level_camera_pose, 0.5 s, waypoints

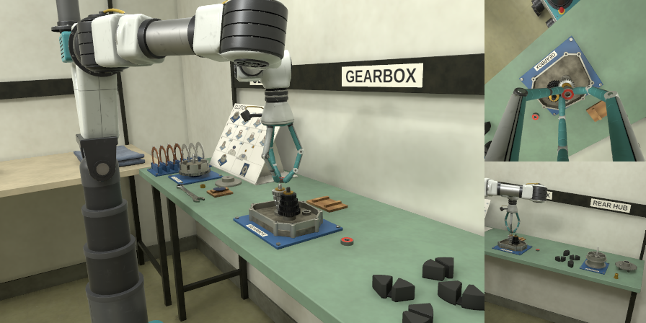R 83 288 1037, 0 100 0, 62 0 78, 20, tips 0 -10 196, 13 18 199, -17 2 198. Base. Camera 416, -1 22 97, 100 6 0
R521572509500600500562500578020t500500500i500500500m500500500 B500500500

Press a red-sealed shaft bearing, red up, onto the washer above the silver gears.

R521576509500600501562499578000t500504503i490484501m515500501
